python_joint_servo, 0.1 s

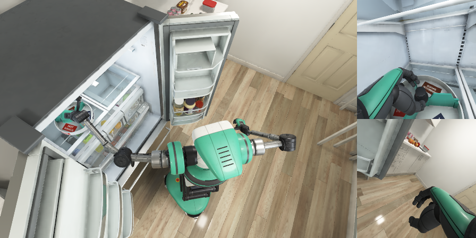R joints 38 99 -85 125 -8 -34 105, 349 -405 136, 18 -3 -98, 97 -17 18, 29, tips 15 25 124, 23 69 125, 7 69 126, -10 40 66, -22 39 60. L joints 46 81 5 62 37 -74 55, 383 820 570, 54 14 -83, -3 -98 -18, 44, tips 15 -18 125, 24 -76 125, 6 -77 125, -10 -40 66, -21 -39 60. Torso joints 398. Base. Camera -319 283 1615, 47 -11 -87, -16 -99 4
right.servo_j([0.667, 1.729, -1.485, 2.186, -0.136, -0.590, 1.829])
right.gripper.move(0.029)
right.move_thumb(0.015, 0.025, 0.124)
right.move_index(0.023, 0.069, 0.125)
right.move_middle(0.007, 0.069, 0.126)
right.move_ring(-0.010, 0.040, 0.066)
right.move_little(-0.022, 0.039, 0.060)
left.servo_j([0.804, 1.415, 0.081, 1.079, 0.650, -1.297, 0.962])
left.gripper.move(0.044)
left.move_thumb(0.015, -0.018, 0.125)
left.move_index(0.024, -0.076, 0.125)
left.move_middle(0.006, -0.077, 0.125)
left.move_ring(-0.010, -0.040, 0.066)
left.move_little(-0.021, -0.039, 0.060)
torso.move(0.398)
base.move(0.000, 0.000, 0.000)

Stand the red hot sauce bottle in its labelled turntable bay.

right.servo_j([0.667, 1.727, -1.484, 2.183, -0.133, -0.589, 1.826])
left.servo_j([0.552, 1.381, 0.313, 1.237, 0.564, -1.301, 1.047])
left.gripper.move(0.043)
left.move_index(0.024, -0.077, 0.125)
left.move_middle(0.006, -0.076, 0.125)
left.move_ring(-0.010, -0.041, 0.066)
